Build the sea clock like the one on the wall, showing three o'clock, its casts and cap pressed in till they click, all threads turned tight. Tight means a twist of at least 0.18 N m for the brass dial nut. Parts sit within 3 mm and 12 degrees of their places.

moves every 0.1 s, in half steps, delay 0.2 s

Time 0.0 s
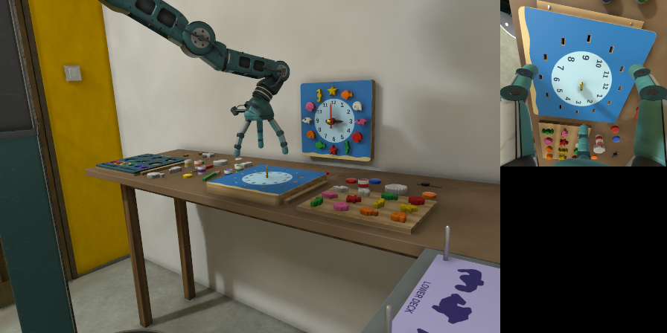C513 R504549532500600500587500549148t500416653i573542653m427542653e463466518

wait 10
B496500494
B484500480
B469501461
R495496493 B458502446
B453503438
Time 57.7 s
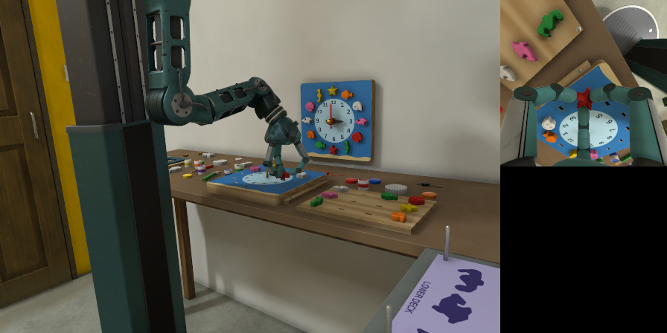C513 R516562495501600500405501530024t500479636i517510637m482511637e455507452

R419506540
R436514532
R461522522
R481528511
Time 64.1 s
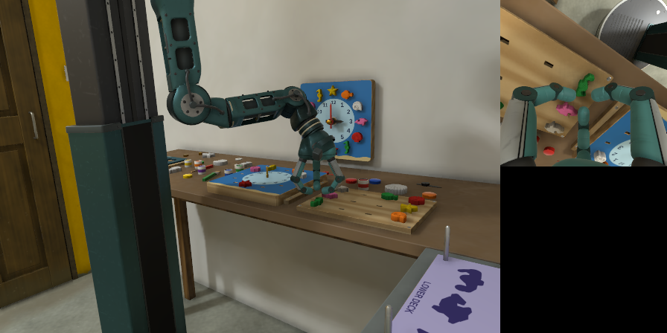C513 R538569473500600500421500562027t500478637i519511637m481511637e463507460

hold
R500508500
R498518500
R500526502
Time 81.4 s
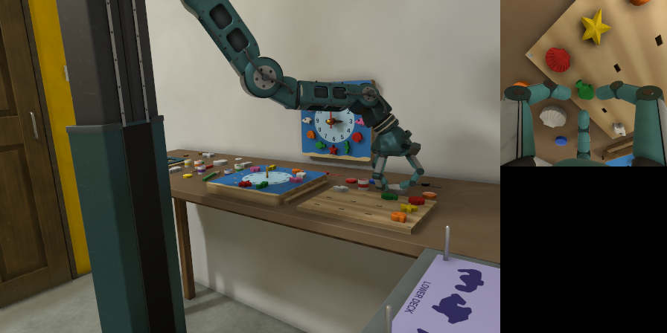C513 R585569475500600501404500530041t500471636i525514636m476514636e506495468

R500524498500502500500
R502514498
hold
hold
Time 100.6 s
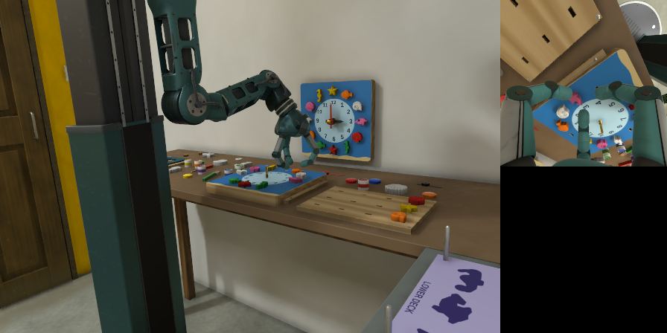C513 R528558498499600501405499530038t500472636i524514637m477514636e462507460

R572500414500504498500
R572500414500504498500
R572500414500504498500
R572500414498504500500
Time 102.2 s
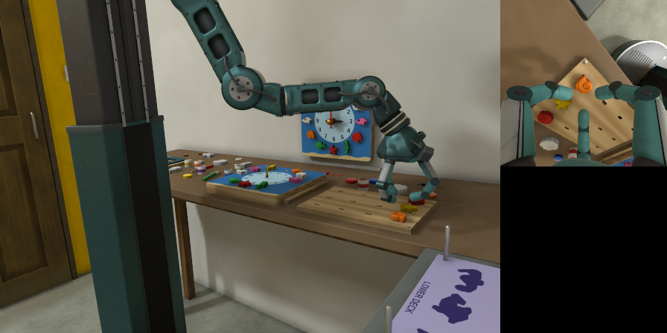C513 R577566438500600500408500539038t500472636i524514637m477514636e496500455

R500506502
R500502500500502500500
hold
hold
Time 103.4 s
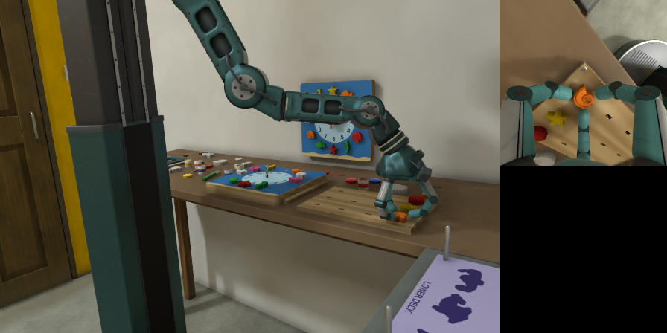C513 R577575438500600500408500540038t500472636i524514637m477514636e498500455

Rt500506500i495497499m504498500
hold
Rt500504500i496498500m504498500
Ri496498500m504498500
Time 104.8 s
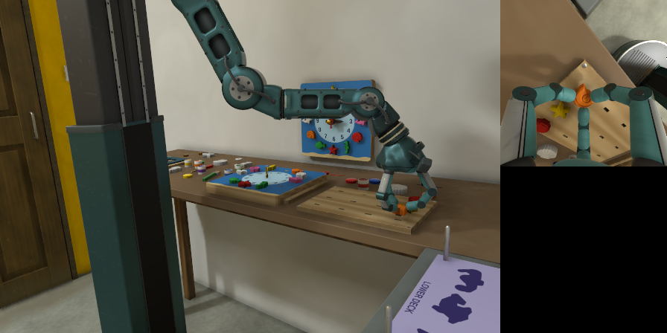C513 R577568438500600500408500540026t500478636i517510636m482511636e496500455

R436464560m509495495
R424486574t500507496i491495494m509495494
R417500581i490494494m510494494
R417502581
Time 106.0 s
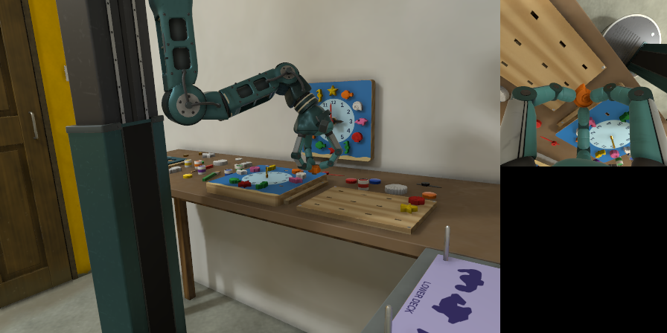C513 R535554479501600499408501540025t500478636i517510636m482510636e460507459

R419502581
R419502583
R417500583
R417500583
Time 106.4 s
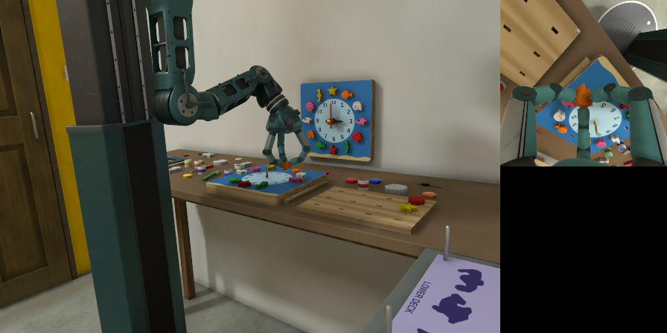C513 R518554496501600499408501540025t500478636i517510636m482510636e458507455

R419502583
R420500585503498504500
R417500583501490504500
R421502579500484502500
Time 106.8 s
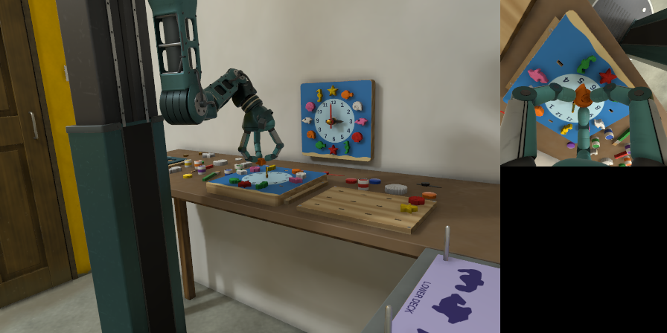C513 R501554513501600500408501540025t500478636i517510636m482510636e462507459

R435512564500488502500
R455524547500498502500
R472538528500508502500
R484546517500512502500
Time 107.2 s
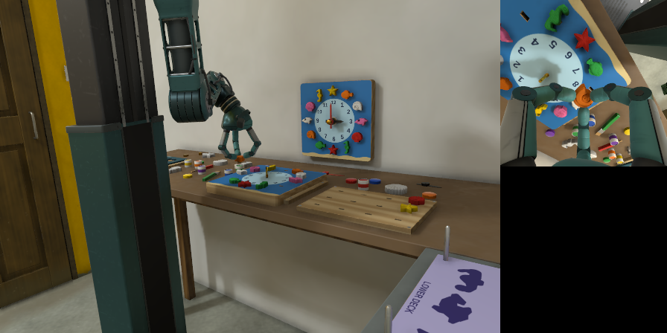C513 R485555528501600500405501533025t500478636i517510636m482510636e463507469

R493546507500510502500
R499538504502506502500
R500524500
R502510498
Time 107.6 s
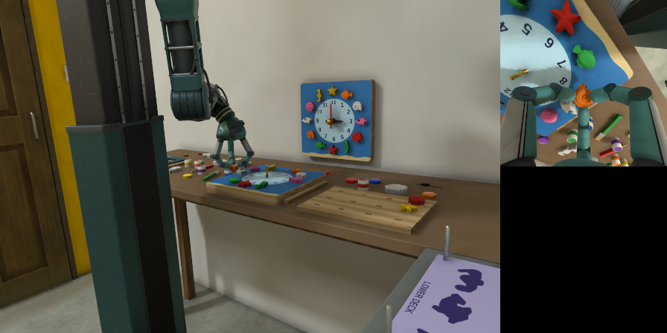C513 R481564532500600500408501539025t500478636i517510636m482510636e462506473

R502502498
R500500500
hold
hold
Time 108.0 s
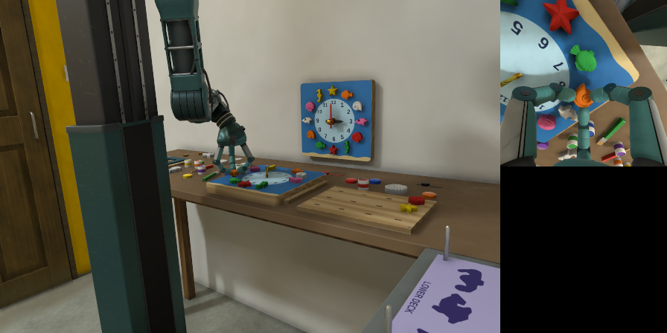C513 R481567532500600500408500540025t500478636i517510636m482510636e462506473

R500504500
R500510500500502500500
R500512500
R500510502
hold
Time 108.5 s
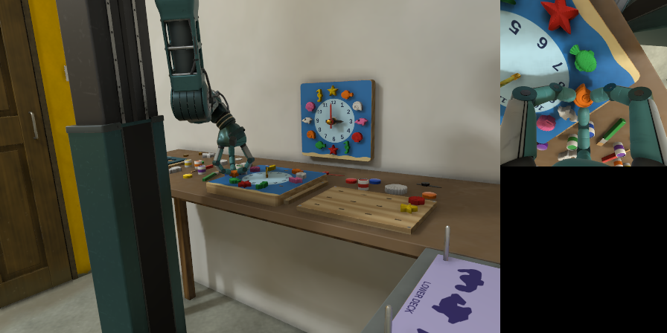C513 R481568532500600500408500540025t500478636i517510636m482510636e462506473

hold
hold
hold
R498512500t500512493i484491488m516491488
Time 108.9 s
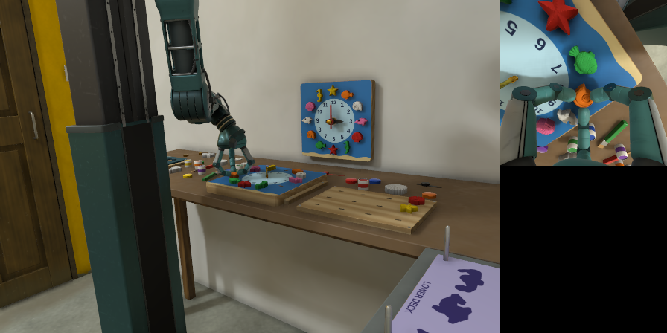C513 R481569533500600500409500540025t500478636i517510636m482510636e463506474

R498522500t500516490i479488482m521488482
R498530500t500517490i478488482m522487482
R498538500t500519487i476486479m524486479
R498526502t500521486i474485477m526485477
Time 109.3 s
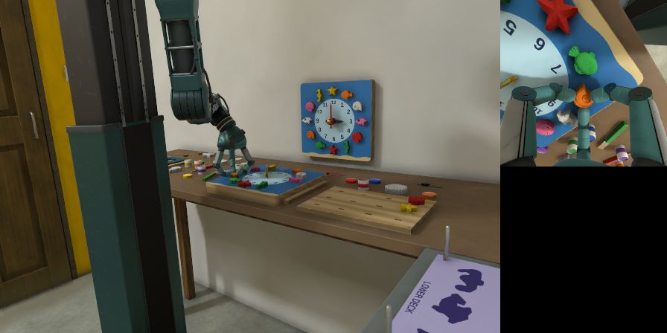C513 R481570533500600501409500540026t500478636i518510635m482511636e462506474

R501502506498500500500i474485478
hold
Ri474485477
R500504502
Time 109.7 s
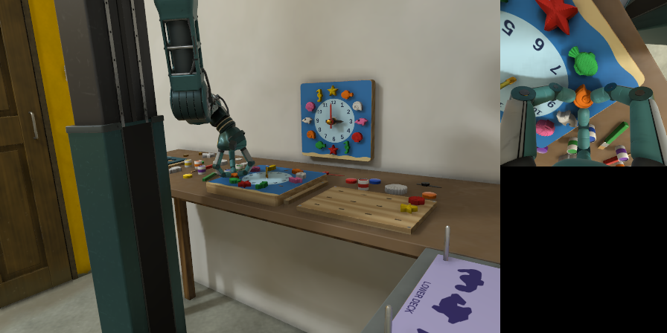C513 R481570532501600501409500541026t500478635i518510635m482511635e462506474

hold
hold
R500502500t500520486i475486478m525486478
R498500500498500502500t500519487i476486479m524486479
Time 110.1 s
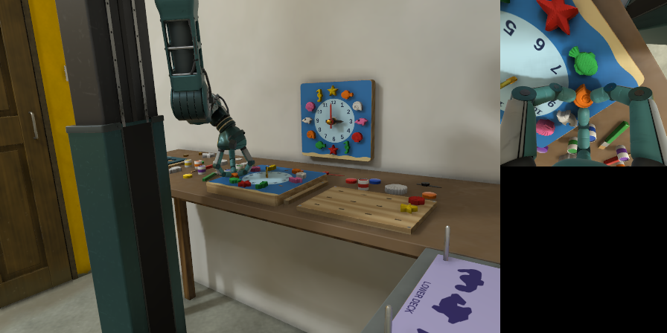C513 R481570533501600501409501541026t500478636i518510635m482511636e462506474

R498498500i477487480m523487480
Rt500518488i477487481m523487481
Rt500517488i478487481
Rt500517489i479488482m521488482
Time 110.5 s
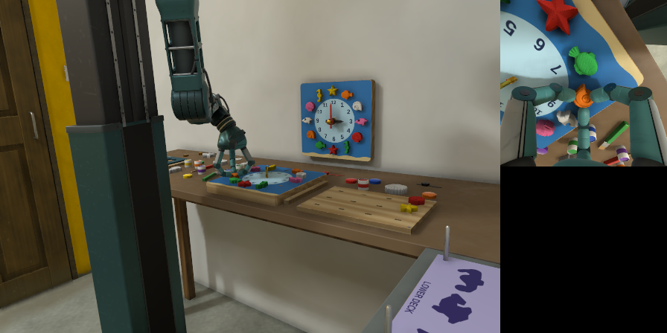C513 R481570533500600500409500541025t500478636i517510636m482511636e463506474

Rt500514491i481489486m519489486
R498502500t500506497i491495495m509495495
R498504500t500499500i500500501m500500501
R498498500i501501500m499501500
R500488498500500502500i501500500m499500500
R505462495500498502500t500499500
R514438488500494500500t500497500i504502500m497502500
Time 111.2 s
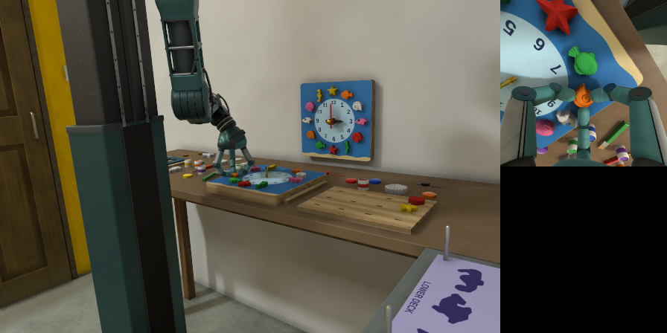C513 R481570533500600500409500541026t500477636i517510636m482510637e463506474

R540442470
R567464447500500500500i504502500m497502500
R585484435
R591494430
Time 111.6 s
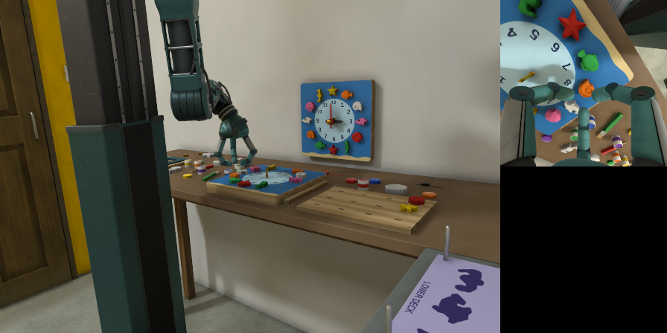C513 R485560530499600500408499538032t500475636i520512636m479512636e463507471

R593500429
R595500429500498498500
R593500429500496498500
R593500429
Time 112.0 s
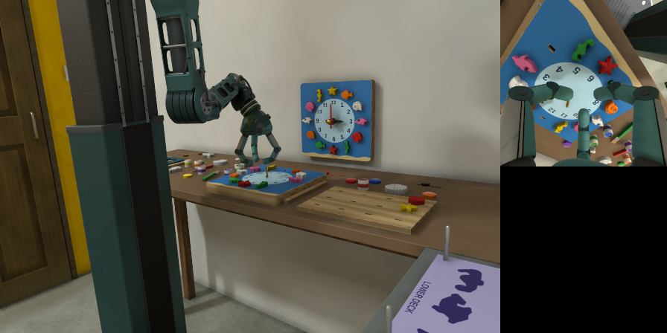C513 R503558516498600501408498539035t500474636i522513636m478513636e463507462

R594502427500496498500
R597502429
R595500429
R595500429497498496500
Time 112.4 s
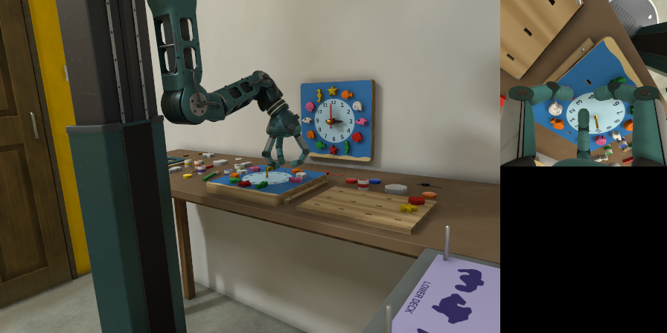C513 R522558501498600501407498537035t500474636i522513636m478513636e462507460

R595500429498496498500
R595500431500496498500
R595500431500496498500
R595502429
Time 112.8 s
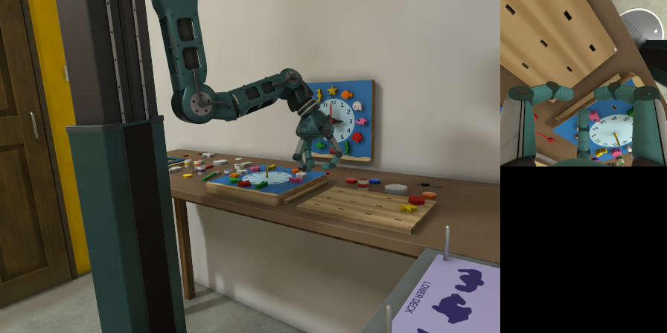C513 R542558486499600500406499535035t500474636i522513636m478513636e467507463

R595500429500498498500
R595500429500496498500
R593498429
R593500429500498498500
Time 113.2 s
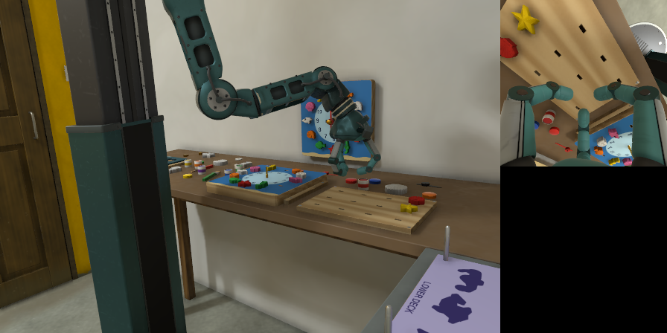C513 R561558472499600500406499533035t500474636i522513636m478513636e481505464

R585504435500498498500
R576510442
R554524457500498498500
R535538475
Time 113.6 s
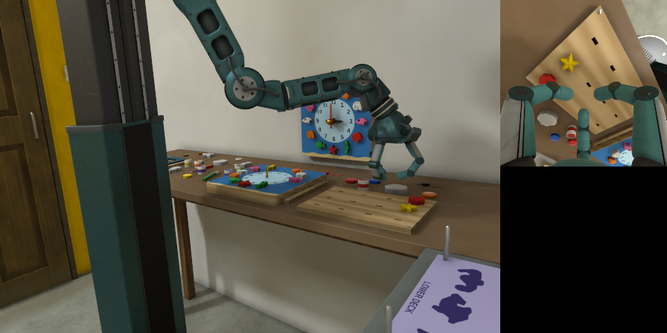C513 R580558457499600501405499531035t500474636i522513636m478513636e498500461

R515546490
R504542497
R500530500
R500516500
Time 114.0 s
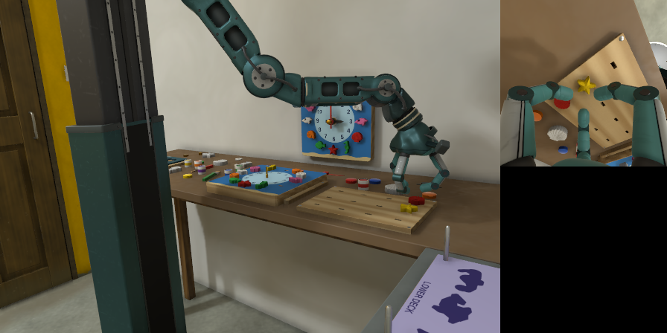C513 R589565451499600501405499530035t500474636i522513636m478513636e508494458

hold
hold
hold
R498512498
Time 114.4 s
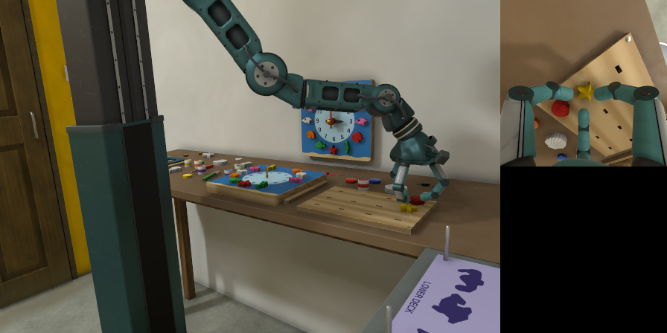C513 R589570451500600501405500530035t500474636i522513636m478513636e509494458

R495522497
R498524498
R500520500
R500514500
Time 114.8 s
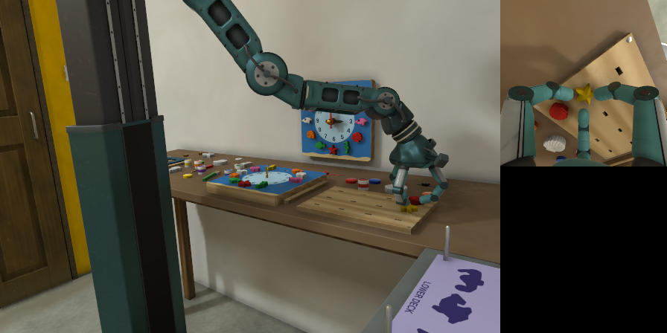C513 R588572450500600500405500530035t500474636i522513636m478513636e509493458

hold
R500500500
Rt500504500i498499500m502499500
Rt500506500i496498500m504498500
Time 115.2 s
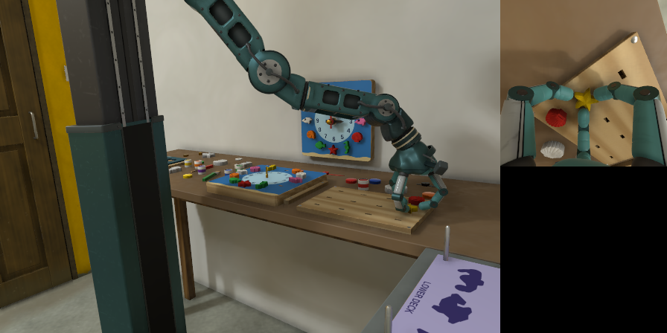C513 R588575450500600501405500530035t500474636i522513636m478513636e510493458

hold
Rt500504500i496498500m504498500
Rt500498500i496498500m504497500
Rt500499499i499499499m502499499
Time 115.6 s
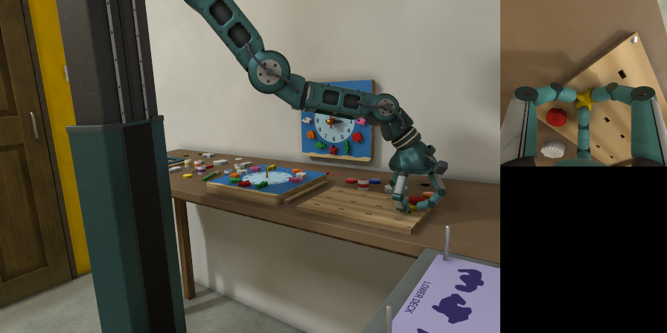C513 R588575450500600500405500530027t500479636i519511636m481511637e510493458

Rt500502498i496497497m505497496
Rt500505497i493496495m507496494
Rt500504498i494497496m506496496
Rm507496496
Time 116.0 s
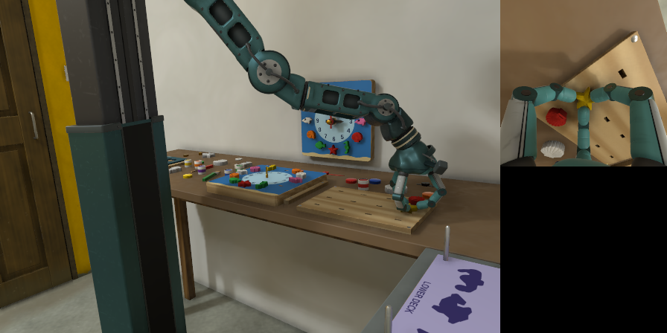C513 R588575451500600500405500530025t500479635i518510636m482510636e510493458

R500498498
R500486498t500504498i494496496m507496495
R500468500
R493448509i493496495m508496495
R484438527t500505498
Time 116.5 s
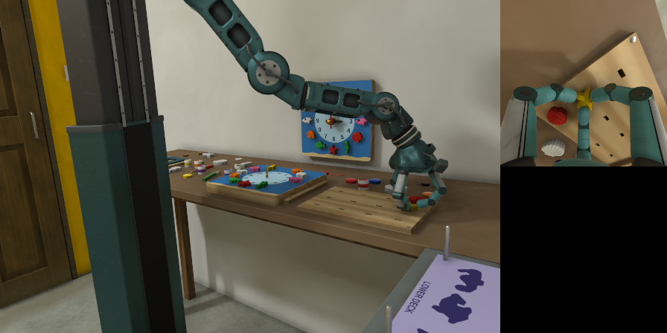C513 R588573450500600500405500530025t500479635i518510636m482510636e510493458

R466450554t500505497i492495494m509495494
R451474578t500506497i491495494m510495494
R441492592
R440498596
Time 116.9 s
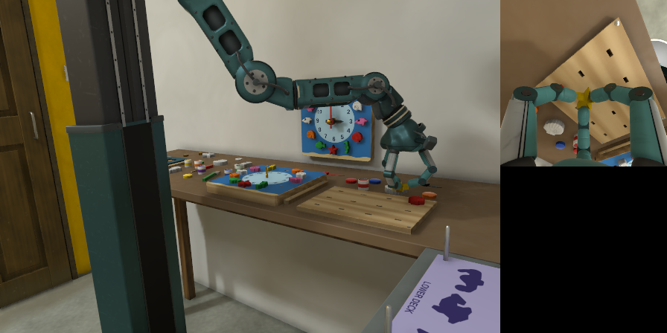C513 R583562458500600500405500530025t500479636i518510636m482510636e502497460

R440500596m510495493
R440502596
R440502596
R438500596
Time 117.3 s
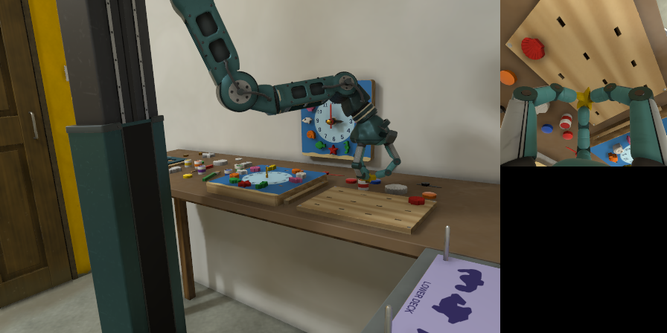C513 R571562478500600500405500530025t500479636i518510636m482510636e491502466

R438500596500500502500
R440500596
R439500594
R439500594
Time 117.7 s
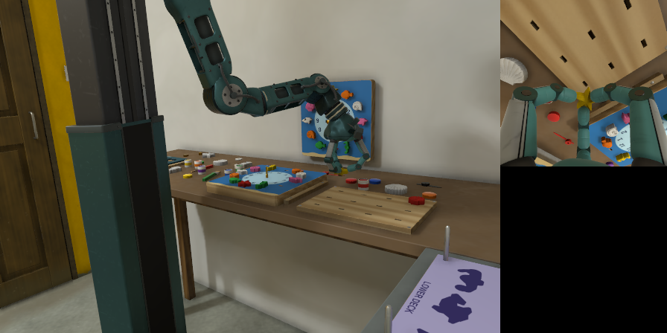C513 R558562498500600500405500530025t500479636i518510636m482510636e484504471

R440500596
R440500596
R440500596500502502500
R440500596
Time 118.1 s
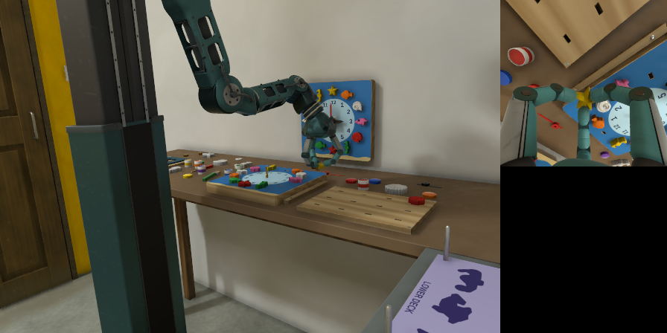C513 R545562518500600500405500530025t500479636i518510636m482510636e481504477

R439500594
R443502589
R453506576
R464512556
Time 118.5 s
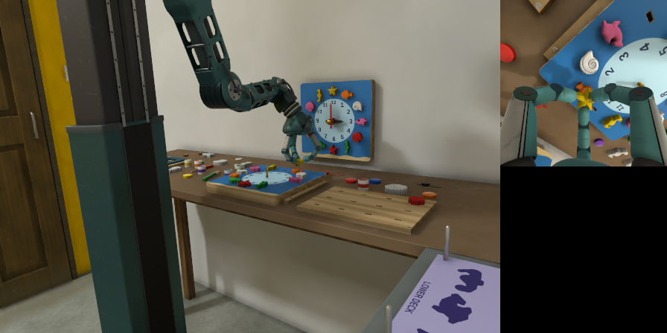C513 R533562537500600500405500531025t500479636i518510636m482510636e480501486

R479520534
R490526516
R497520505
R498510502
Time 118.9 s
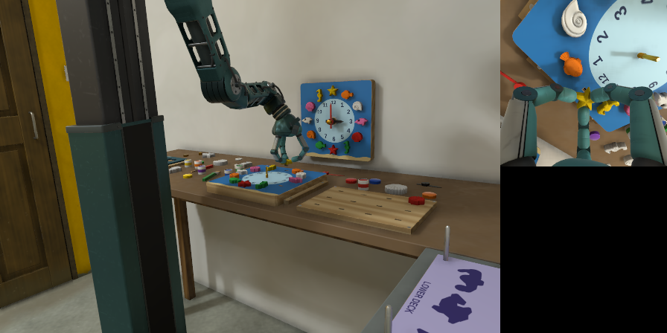C513 R526565548499600500405500531025t500479636i518510636m482510636e480498495

hold
hold
hold
R502502500500508498500
R502504500500516498500
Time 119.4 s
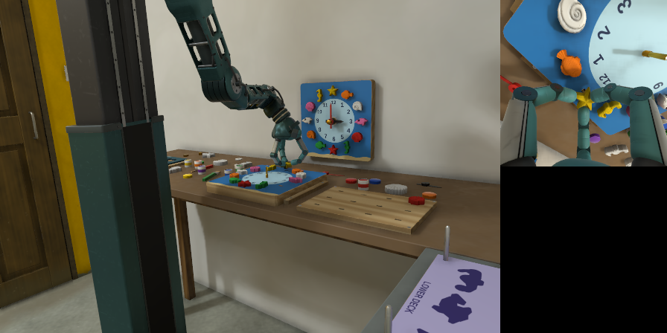C513 R526567548499600500405499531025t500479636i518510636m482510636e480497496

R502506500500514500500
R500508500
R500510500
R500508500
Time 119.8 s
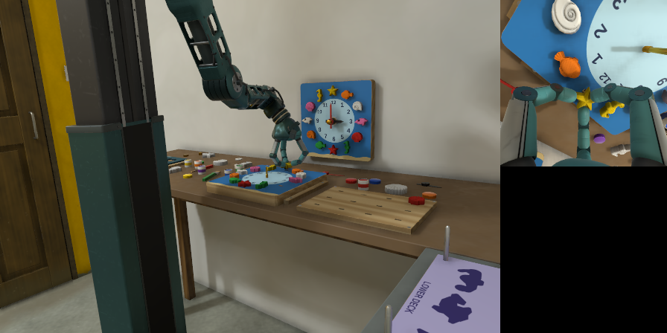C513 R526568548500600500407500538025t500479636i518510636m482510636e481496497

R500506500
hold
hold
hold
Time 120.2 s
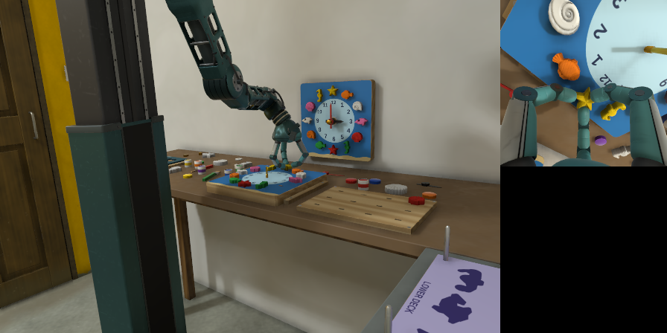C513 R526569548500600500408500538025t500479636i518510636m482510636e481496498

R500510500t500509495i488494492m513494492
R500522500t500515489i480489483m521489483
R500528500t500520485i474486477m526486476
R500536500i474486477m527486476
